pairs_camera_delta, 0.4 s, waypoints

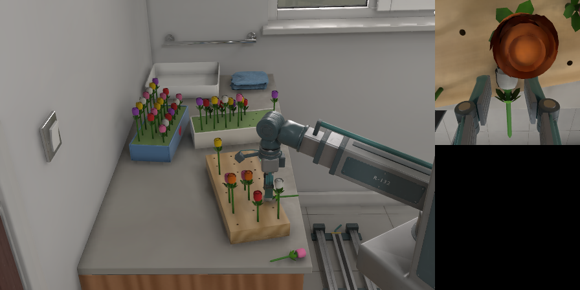R 161 142 1543, 2 87 49, 1 -49 87, 35. Base. Camera 983, -3 -87 -49

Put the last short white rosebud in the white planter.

position x=+1 y=+21 z=+12 rotation rx=+0.1 ry=+0.2 rz=-0.4
